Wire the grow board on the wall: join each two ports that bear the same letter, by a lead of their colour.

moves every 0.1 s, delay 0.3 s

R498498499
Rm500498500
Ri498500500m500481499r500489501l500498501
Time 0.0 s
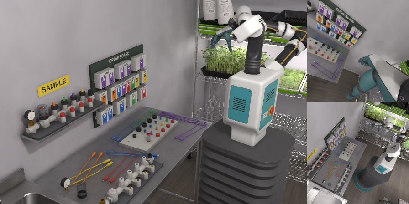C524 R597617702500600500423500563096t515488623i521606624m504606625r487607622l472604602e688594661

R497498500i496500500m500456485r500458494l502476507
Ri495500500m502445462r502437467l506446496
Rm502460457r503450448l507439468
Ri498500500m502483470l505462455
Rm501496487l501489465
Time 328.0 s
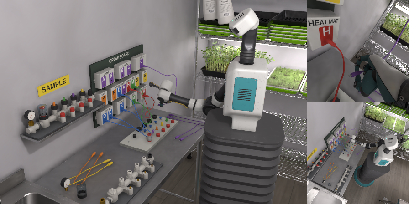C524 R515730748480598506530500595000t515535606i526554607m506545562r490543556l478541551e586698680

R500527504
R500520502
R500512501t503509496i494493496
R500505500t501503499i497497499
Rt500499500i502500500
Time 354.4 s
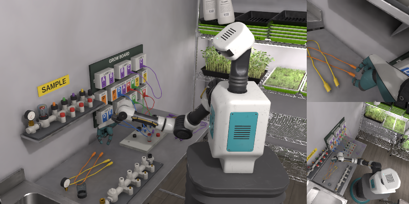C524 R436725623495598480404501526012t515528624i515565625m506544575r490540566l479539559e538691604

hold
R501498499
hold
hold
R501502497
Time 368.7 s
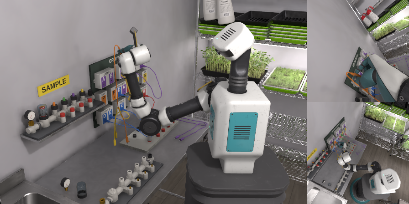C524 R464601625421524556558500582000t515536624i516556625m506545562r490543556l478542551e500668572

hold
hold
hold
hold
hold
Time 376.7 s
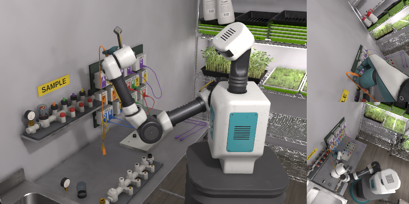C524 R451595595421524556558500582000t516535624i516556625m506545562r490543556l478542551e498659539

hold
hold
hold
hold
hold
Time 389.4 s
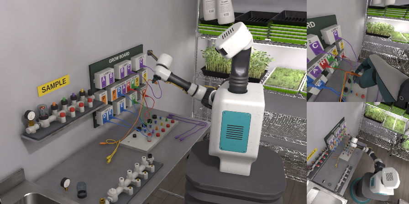C524 R503663692454585526549500587000t516536624i516556625m506545562r490543556l478542551e577666634

R486484484505500505500
R481478478506501507500
R477470471507502510500
R475465466507502511500
R476463463507503512500
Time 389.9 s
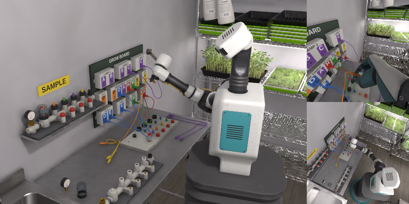C524 R499659688449581530549499587000t516536624i516556625m506545562r490543556l478542551e573670632

R477463462506504513500
R478464462506504512500
R478464462505503510500
R478465461505503509500
R477465461505503508500
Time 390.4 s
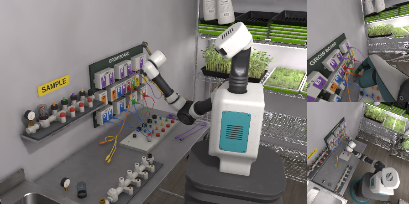C524 R486641671436565541554500584000t516536624i516556625m506545562r490543556l478542551e546677616

R478464461504502506500
R480462462503501505500
R482460462503501505500
R483459464503501504500
R483458465503500504500
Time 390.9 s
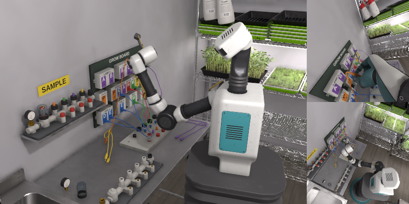C524 R474622651430552549558501582000t516536624i516556625m506545562r490543556l478542551e520672592

R484456466503499503500
R486455467503499503500
R488454469503500503500
R490458473502500503500
R492464478502499502500
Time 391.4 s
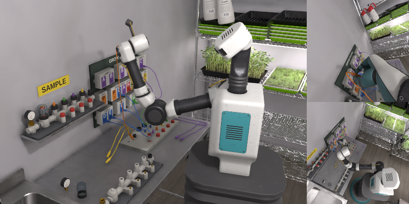C524 R464601633427545552558500581000t516536624i516556625m506545562r490543556l478542551e506656573

R495473484
R498483490501500501500
R500492495
R501496497
hold
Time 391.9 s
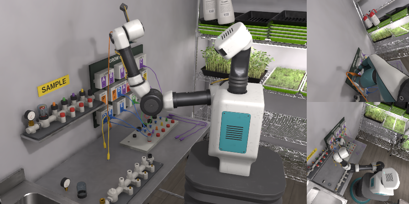C524 R460583622426542553558500582000t516536624i516556625m506545562r490543556l478542551e501640564

hold
Ri503481492
hold
hold
hold
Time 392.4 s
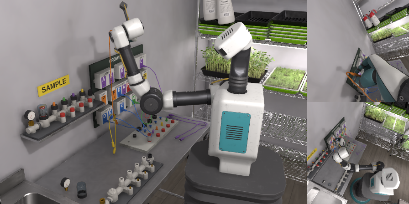C524 R460582622426541553558500581000t516536624i516556625m506545562r490543556l478542551e500638563

hold
hold
hold
hold
hold
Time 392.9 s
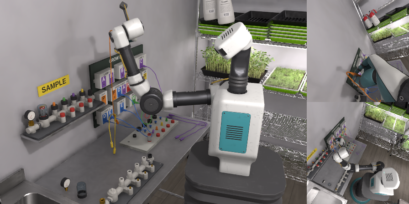C524 R460582622426541553558500581000t516536624i516557625m506545562r490543556l478542551e500638563

hold
Rt503521491i504479491
hold
hold
hold
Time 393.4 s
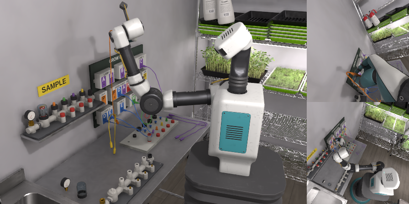C524 R460582622426541553558500581000t516536624i516557625m506545562r490543556l478542551e500638563

hold
hold
R501495498500498501500
R500492499500497501500
R500488499500495500500
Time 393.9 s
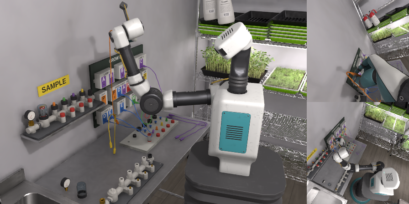C524 R460582622426541553558500581000t516536624i516557625m506545562r490543556l478542551e500638563

R499486499500494500500
R499485499500494500500
R499486499501494500500
R499487499501495500500
R500489498500496500500
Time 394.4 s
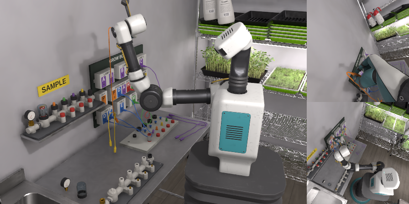C524 R459578622422541547552501586000t516536624i516557625m506545562r490543556l478542551e500635565

R501493498
hold
R501498498
hold
hold
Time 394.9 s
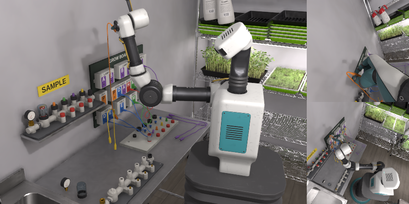C524 R458573622419541542546500589000t516536624i516557625m506545562r490543556l478542551e500631566

B500504502
B498514509
B496528519
B495540526
B494546530
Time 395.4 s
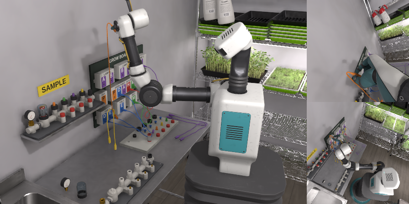C524 R458574622419541541545500589000t516536624i516557625m506545562r490543556l478542551e500631566

B494546530
B494539526
B496527518
hold
hold
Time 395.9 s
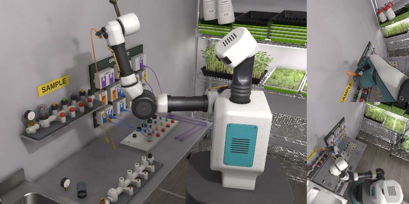C524 R445573584415541533536499593000t516536624i516557625m506545562r490543556l478542551e494630538

hold
hold
hold
hold
hold
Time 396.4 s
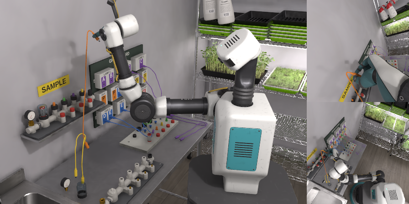C524 R444574583415541532535501594000t516536624i516557625m506545562r490543556l478542551e492631531

hold
hold
hold
Rt502521492
hold
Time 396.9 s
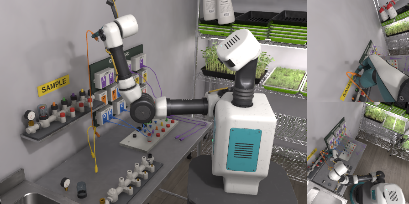C524 R444573579414541532535500594000t516536624i516557625m506545562r490543556l478542551e492631530

R500498496
R498500499
R495503503500498500500
R490507507500497500500
R488510512500496500500
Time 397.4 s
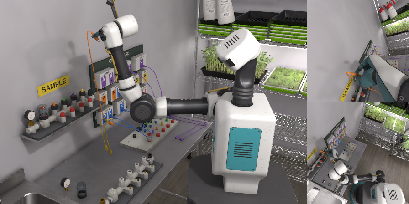C524 R443573580414541531535500594000t515536624i516557625m506545562r490543556l478542551e492631530

R488514518500496500500
R492516524
R500515529
R508514532499502500500
R513512533499503500500
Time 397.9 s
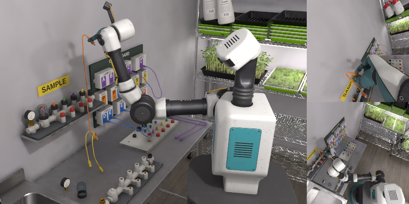C524 R437579587413541526529500596000t515536624i516557625m506545562r490543556l478542551e492635535

R516511532500503500500
R517511531500503500500
R518512530500504499500
R518514529500505499500
R518516528500505499500
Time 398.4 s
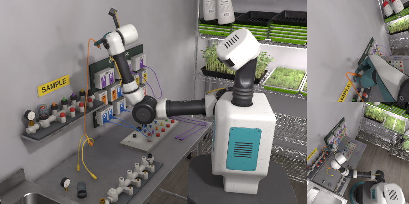C524 R442587605414542529532501595000t514536624i516557625m506545562r490543556l478542551e494642549

R517518528499505499500
R517520527499505499500t505521492
R516521525500505499500
R516523523500505499500
R515524522500505499500
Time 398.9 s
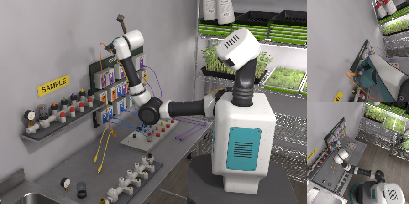C524 R450597621417543535540501592000t514536624i516557625m506545562r490543556l478542551e500650563

R515527521499506498500
R515528519499506498500
R513530516499506498500
R512531514499506498500
R510532512499506498500
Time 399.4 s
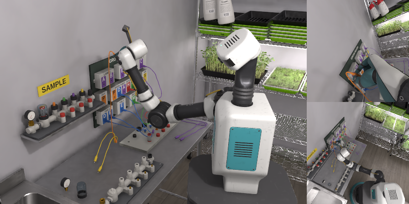C524 R458611634422546543549501587000t516536624i516557625m506545562r490543556l478542551e511661576

R510532510499506498500
R509528508500505498500
R508523506500504499500
R506517504500503499500
R505510502
